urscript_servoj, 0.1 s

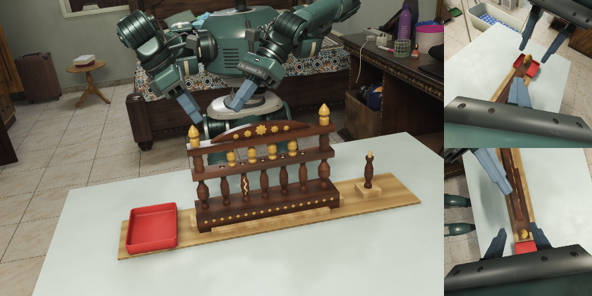R joints 116 23 -122 34 -34 95 -80, 612 -224 300, 0 43 -90, 100 0 0, 50. L joints 115 2 -114 55 -32 44 -33, 605 -131 298, 26 -70 -67, -94 -35 0, 0. Torso joints 338. Base. Camera 1441 -247 623, -89 8 -45, 14 98 -11
servoj([2.0323, 0.3931, -2.1377, 0.5997, -0.5885, 1.6528, -1.3947]) # right
rq_move(139) # right
servoj([2.0149, 0.0374, -1.9866, 0.9640, -0.5629, 0.7733, -0.5835]) # left
rq_move(255) # left
set_torso([0.338])
set_base([0.000, 0.000, 0.0000])

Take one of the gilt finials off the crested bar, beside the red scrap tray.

servoj([2.0134, 0.0266, -1.9919, 0.9515, -0.5622, 0.7667, -0.5657]) # left
rq_move(254) # left
set_base([0.000, 0.000, 0.0001])
